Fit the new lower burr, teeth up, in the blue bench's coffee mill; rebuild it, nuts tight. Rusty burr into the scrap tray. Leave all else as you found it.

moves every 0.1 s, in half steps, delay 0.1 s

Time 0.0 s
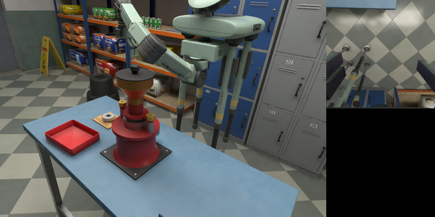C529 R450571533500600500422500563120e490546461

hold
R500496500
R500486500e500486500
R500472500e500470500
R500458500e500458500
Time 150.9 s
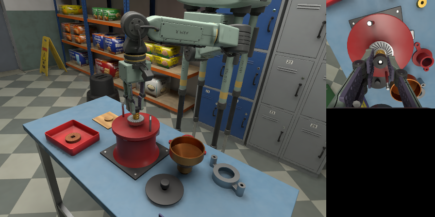C529 R481579397500600500587500549024e563529432

R500500500500624500500
R500500500500622500500
R498500500500622500500
R498500500500626500500
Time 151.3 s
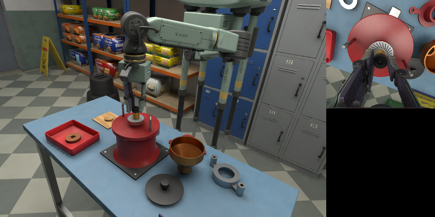C529 R481579397500600500593500464024e563534430

R498500500500626500500e498508498
R500500500500624500500e502494502
R500500500500624500500
R500500500500626500500
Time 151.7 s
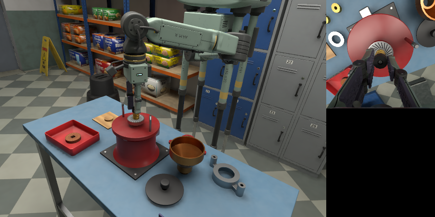C529 R481579397500600500529500404024e563535430

R498500500500624500500e500500500
R500500500500624500500e500490502
R500500500500622500500
R500500502500622500500
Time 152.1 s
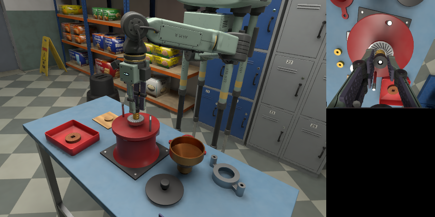C529 R481579397500600500444500417024e563535430

R500500502500624500500e500500500
R500500502500626500500e504488504
R500500500500624500500
R500500500500624500500
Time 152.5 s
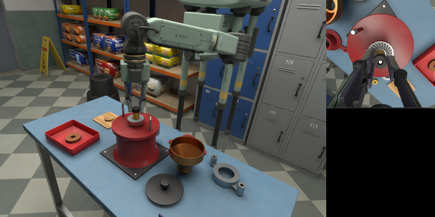C529 R481579397500600500400500493024e563535430

R500500500500606500510e500506498
R500500500500526500509e502476506
R500500500500432500500
R502500500500384500500e501466510
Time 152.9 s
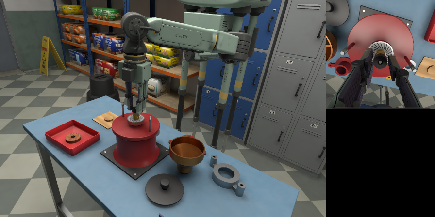C529 R481579397500600500406500534031e563535430

R500500500500378500500
R500500500500376500500e500486504
R500500500500376500500
R500500500500376502500
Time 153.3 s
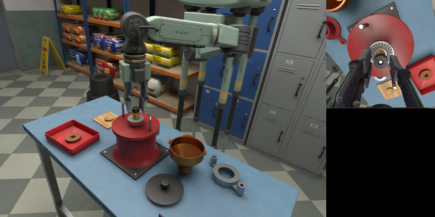C529 R481579397500600500409500459033e563530432

R500500500500378502500
R500500500500378500500
R500500500500376500500e498484506
R500500500500378500500e500506498
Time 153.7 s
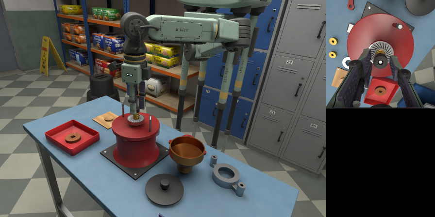C529 R481579397500600500475500403033e563525433

R500500500500376500500e502508498
R500500500500378500500
R500500500500376500500e500500500
R500498500500378500500
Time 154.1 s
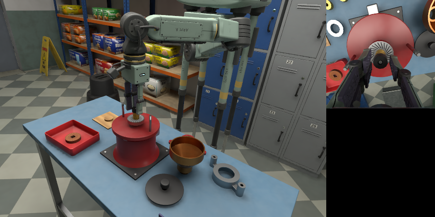C529 R481579397500600500568500427033e563525434

R500500500500376500500e500500500
R500498500500378500500e502506498
R500502500500376500500
R500502500500376500500e502502500
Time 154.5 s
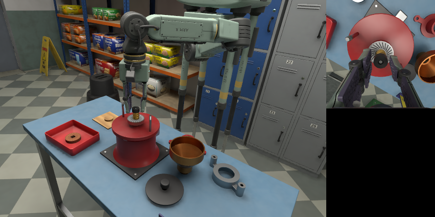C529 R481579397500600500600500508033e563525433

R500498500500378500500e502506498
R500500500500374500500
R500500500500390500467e500504498
R500500502500474500500
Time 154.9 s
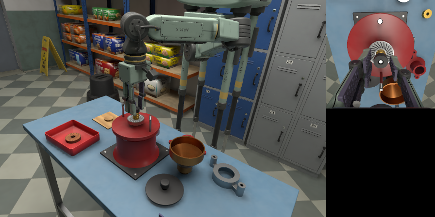C529 R481579397500600500558500582033e563525434

R500502500500566500500
R500500498500614500500
R500500498500624500500
R500500498500622500500e497530490
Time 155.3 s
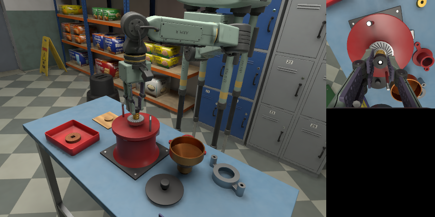C529 R481579397500600500588500548024e563529432

R500500500500622500500
R500500500500624500500
R498500500500622500500
R498500500500624500500
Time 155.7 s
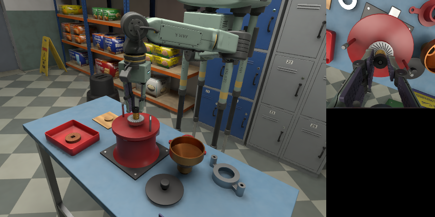C529 R481579397501600500593500463024e563534430

R498500500500624500500e504498502
R500500500500624500500
R500500500500622500500
R498500500500626500500
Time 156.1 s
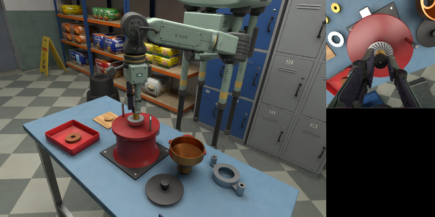C529 R481579397501600500529500404024e563535430

R498500500500624500500e500492502
R500500500500626500500e504484504
R500500500500622500500
R500500502500624500500
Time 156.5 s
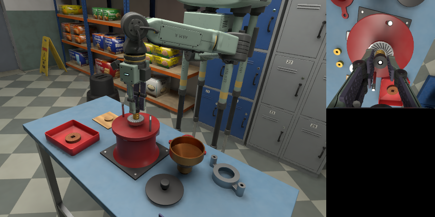C529 R481579397500600500443500418024e563535430

R500500502500622500500e502496502
R500500502500622500500
R500500502500626500500e502502500
R500500500500626500500
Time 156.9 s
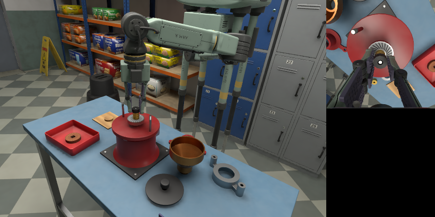C529 R481579397500600499402500480024e563536430

R500500500500620500500e498504498
R500500498500578498500
hold
R500500500500508500500
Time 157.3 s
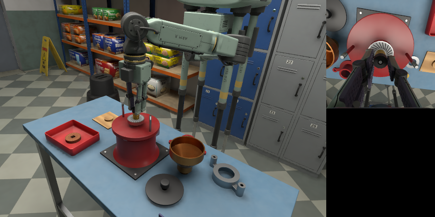C529 R481579397500600500416500554024e563537430

hold
hold
R500500500500548500500
R500500500500588500500
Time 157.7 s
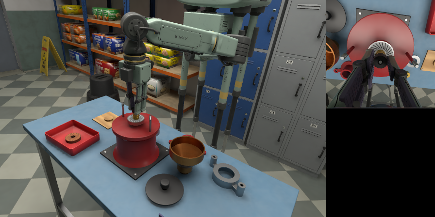C529 R481579397500600500416500555024e563537430

R500500498500570500500
hold
hold
hold
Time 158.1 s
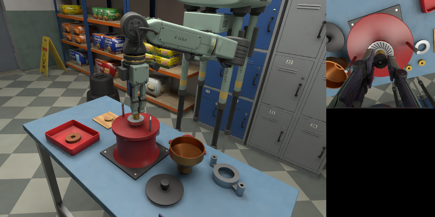C529 R481579397500600501445500584024e562539429

R500500500498504502510
R500500500498502502509
R500500500500502500500
hold
R500490500500500500540
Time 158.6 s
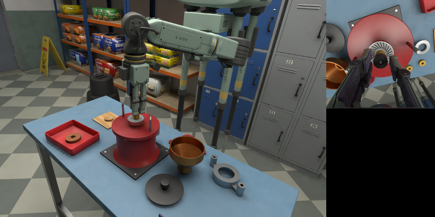C529 R481579397499600500446500584032e563539429

R502474500500500500540
R516464495500492500540
R539466485500476500540
R570476473500462500540
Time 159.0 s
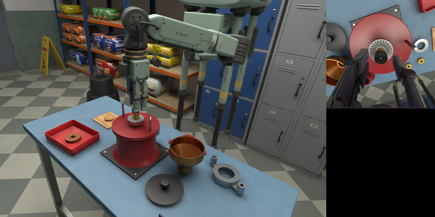C529 R482575397500600500445500583049e563536430

R591492465500454500540
R603504462500448500534
R605510460500446500500
R601516462500448500500
